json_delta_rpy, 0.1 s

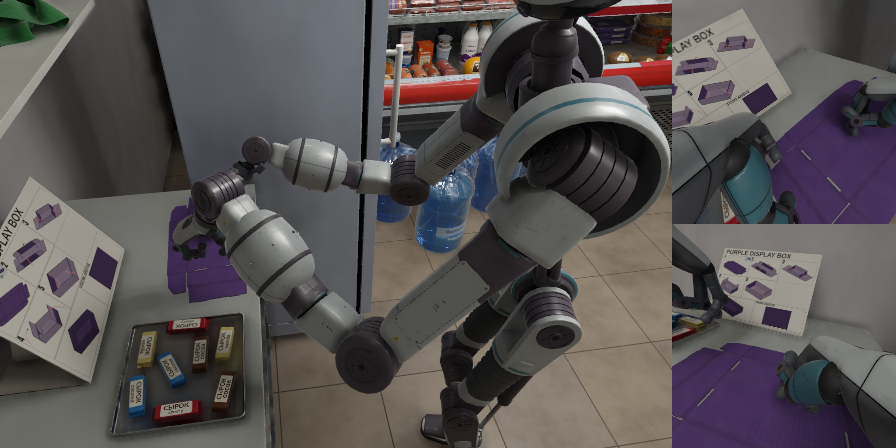R 769 -130 17, -7 45 -89, 93 36 11, 0, tips 50 101 102, 29 71 154, 8 43 95. L 718 53 101, -18 -17 -97, -98 -8 19, 32, tips 24 -22 137, 24 -94 138, 8 -54 93. Base. Camera 277 881 948, 12 -75 -65, -99 -15 -1

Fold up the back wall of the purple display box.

{"right": {"index": {"index_x": 0.8, "index_y": -0.7, "index_z": 1.5}}, "left": {"position": {"x": 1.2, "y": -2.4, "z": -3.1}}}
